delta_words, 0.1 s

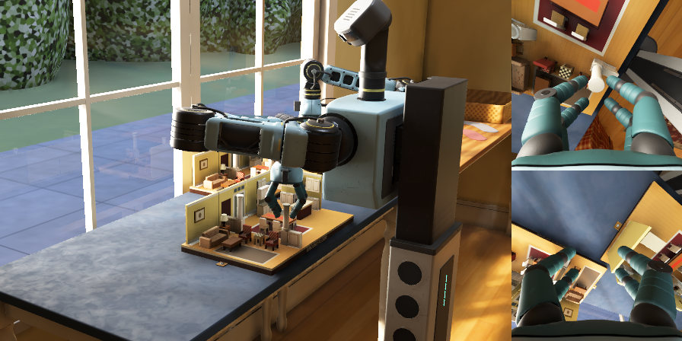R 177 471 2075, -1 100 0, -4 0 -100, 57, tips 19 -36 131, 19 37 131, -19 36 131, -19 -36 131. L 85 565 1654, 0 100 1, 99 0 -14, 24, tips 19 20 131, 19 -20 131, -19 -19 131, -19 20 131. Base. Camera 671, 0 27 96, 100 -1 0

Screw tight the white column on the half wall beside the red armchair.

R right 0 open 1t500500500i500500500m500500500r500500500 L right 12 up 1 away 3 ccw 38 open 1t500501500i500500500m500499500r500501500
